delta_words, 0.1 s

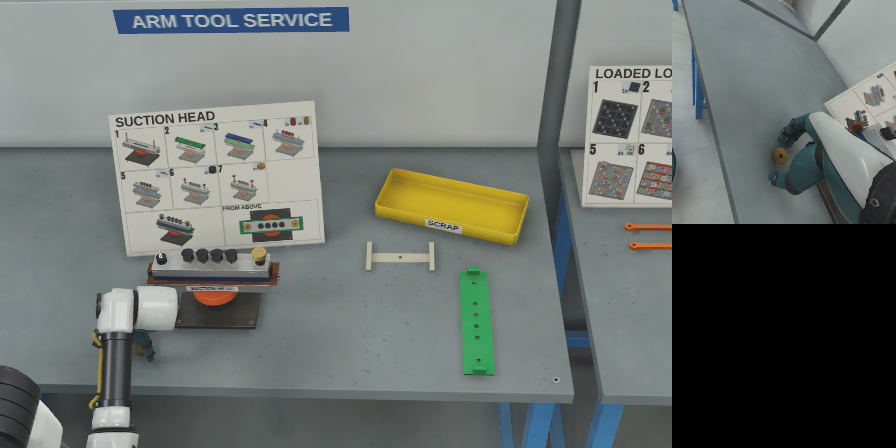R -439 1360 1063, -1 100 -1, -61 0 79, 43, tips 15 17 124, 24 75 125, 7 75 125, -10 42 59, -22 40 54. Base. Camera 1379, -3 70 71, 100 5 0

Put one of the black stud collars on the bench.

R left 1 up 20 away 3 cw 1 open 1t500501500i500502500m500502500r500499505l501499504 B500500500
